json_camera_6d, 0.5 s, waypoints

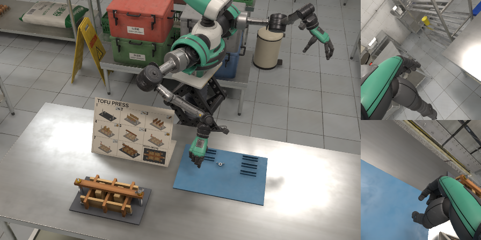R 98 207 1843, -1 72 69, -35 65 -68, 16, tips 15 25 124, 15 68 125, 7 43 75, -10 40 67, -21 39 60. L 670 -326 1877, -1 72 69, -87 -34 35, 96, tips 15 12 123, 21 -106 124, 4 -106 125, -13 -107 122, -28 -104 102. Base. Camera 2330, 1 -72 -69
{"right": {"position": [0.098, 0.207, 1.843], "rotation": [0.936, 0.248, -0.251, -0.353, 0.646, -0.677], "gripper": 0.016, "thumb": [0.015, 0.025, 0.124], "index": [0.015, 0.068, 0.125], "middle": [0.007, 0.043, 0.075], "ring": [-0.010, 0.040, 0.067], "little": [-0.021, 0.039, 0.060]}, "left": {"position": [0.670, -0.326, 1.877], "rotation": [-0.491, 0.599, -0.633, -0.871, -0.344, 0.351], "gripper": 0.096, "thumb": [0.015, 0.012, 0.123], "index": [0.021, -0.106, 0.124], "middle": [0.004, -0.106, 0.125], "ring": [-0.013, -0.107, 0.122], "little": [-0.028, -0.104, 0.102]}, "base": [0.000, 0.000, 0.000]}

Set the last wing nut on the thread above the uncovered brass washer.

{"right": {"position": [0.201, 0.200, 1.925], "rotation": [0.982, 0.134, -0.134, -0.189, 0.682, -0.707], "gripper": 0.016, "thumb": [0.015, 0.025, 0.124], "index": [0.014, 0.069, 0.125], "middle": [0.007, 0.043, 0.075], "ring": [-0.010, 0.040, 0.067], "little": [-0.021, 0.039, 0.059]}, "left": {"position": [0.670, -0.326, 1.877], "rotation": [-0.491, 0.598, -0.633, -0.871, -0.344, 0.350], "gripper": 0.096, "thumb": [0.015, 0.012, 0.123], "index": [0.021, -0.106, 0.124], "middle": [0.004, -0.106, 0.125], "ring": [-0.013, -0.107, 0.122], "little": [-0.028, -0.104, 0.102]}, "base": [0.000, 0.000, 0.000]}
